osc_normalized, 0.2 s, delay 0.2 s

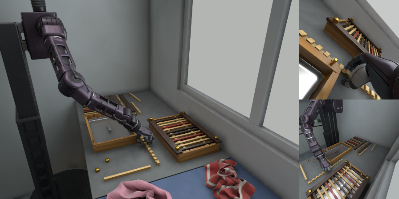R 369 -487 15, 0 -1 -100, 99 -17 0, 26, tips 13 20 104, 20 59 105, 5 59 105, -9 33 55, -18 33 50. Base. Camera -58 -1254 614, 47 79 -38, 86 -51 -1

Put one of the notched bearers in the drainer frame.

[0.000, 0.000, 0.000, 0.000, 0.000, 0.000, 0.72, 0.003, 0.034, -0.002, -0.004, -0.021, -0.002, -0.004, -0.014, -0.003, 0.000, 0.000, 0.000, 0.000, 0.000, 0.000, 0.000, 0.000, 0.000]
